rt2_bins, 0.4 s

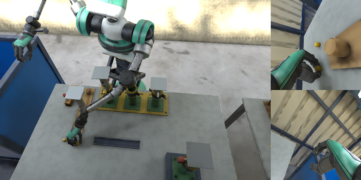R 490 -371 389, 47 5 -88, 88 9 47, 31, tips 15 23 125, 24 70 125, 6 69 126, -10 40 66, -22 39 59. L 722 34 19, 35 35 -87, -71 71 0, 14, tips 16 -30 124, 23 -59 125, 6 -59 125, -10 -40 62, -21 -39 56. Base. Camera 881 526 1074, -53 -25 -81, -41 91 -1

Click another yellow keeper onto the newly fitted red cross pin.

0 128 128 128 128 128 128 172 128 128 128 128 128 128 128 128 128 128 128 128 128 128 128 128 128 135 127 129 128 255 128 128 128 128 128 128 128 128 128 128 128 126 127 128 126 128 128 128
